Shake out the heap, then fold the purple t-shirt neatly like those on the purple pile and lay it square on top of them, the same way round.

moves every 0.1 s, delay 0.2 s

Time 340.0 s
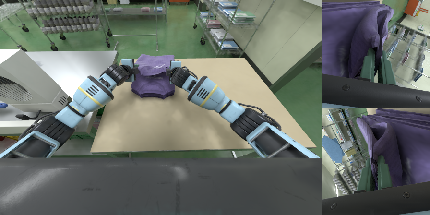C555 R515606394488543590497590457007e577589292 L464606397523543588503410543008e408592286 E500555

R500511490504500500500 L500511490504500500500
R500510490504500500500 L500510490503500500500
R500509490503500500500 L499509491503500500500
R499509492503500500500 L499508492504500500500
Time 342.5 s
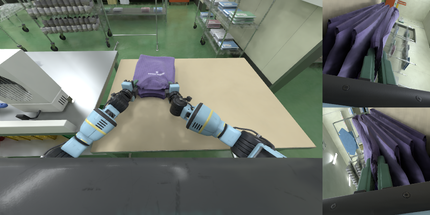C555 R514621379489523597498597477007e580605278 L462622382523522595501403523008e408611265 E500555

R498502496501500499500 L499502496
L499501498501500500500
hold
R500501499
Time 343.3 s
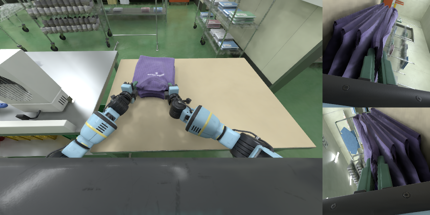C555 R513623378489520597499598480007e580606276 L462623381523520595501402521009e409612262 E500555

R500503500 L499499501
R500502500
L500498501
R500501500499500500509 L500498500500500500508
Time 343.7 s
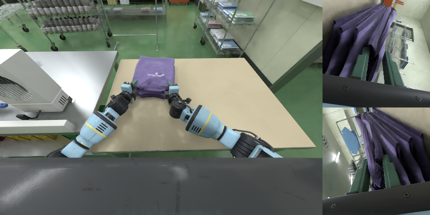C555 R513622378489520597498598480023e580606276 L461622381523520595501402520025e408612262 E500555

R500500500 L500497500
R500500500500500500500 L500497501501500499500
R500500500 L500497501
R500500500500500500503 L500497501501500500500
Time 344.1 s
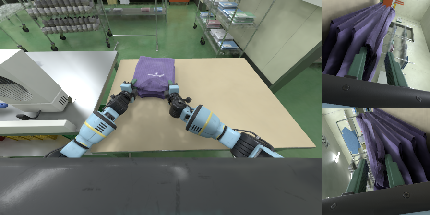C555 R513621378489520597499598480031e580606277 L461621381523520595501402520033e408612263 E500555

R501500500 L499498500
R501501499501500500500 L499499499501500500500
R502501497 L498500497501500500500
R503502495 L498500496502500500500
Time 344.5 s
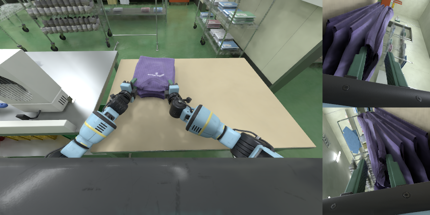C555 R513620378489518598499598481033e580606276 L461620381523519595501402519033e408612262 E500555

R505502493500500500500 L497500495
R505502491 L497500493501500500500
R506503490500501500500 L496500492501500500500
R506503489501501500500 L496500492
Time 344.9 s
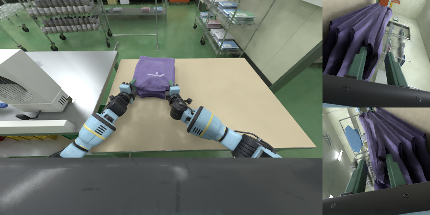C555 R514620376488516598499599484033e581606275 L460620379523517596501401517033e408613260 E500555

R507503488 L495500491501500500500
R508503488 L494500491502500500500
R508503488500500500500 L495500490
R507502489 L494500490501500500500
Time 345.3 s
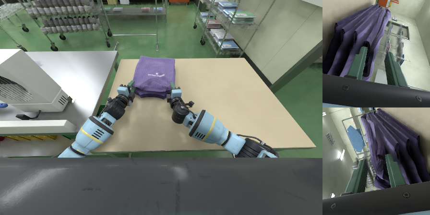C555 R517620371489514598499599485033e584608272 L458620375524515596501401515033e406614256 E500555

R507503486 L493500488
R508503483498500500500e515500493 L492500486499501500500
R509502480497499500500 L491499483498502500500
R510501480497498500500 L489499482
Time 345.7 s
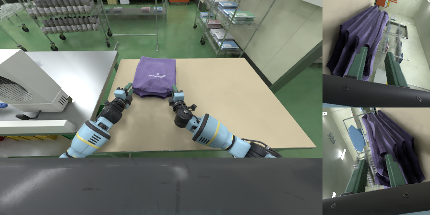C555 R519620366488513598498599486033e588609268 L455620370524514596501401514033e404615251 E500555

R510501481 L489498483499502499500
R509498483498499500500 L490497484498502499500
R507496485496498500500 L491496486496502500500
R506495487493498501500 L493496488493502500500
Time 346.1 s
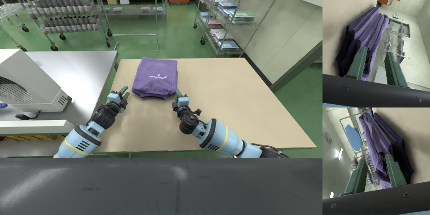C555 R523620357486517598498599483034e595609264 L450619362526516595500401517033e395613246 E500555

R506493489492499501500 L494493489491502500500
R505490490492499501500 L494490490491502501500
R505486490491498501500 L494487490491502501500
R504484491491498501500 L495485491491502500500
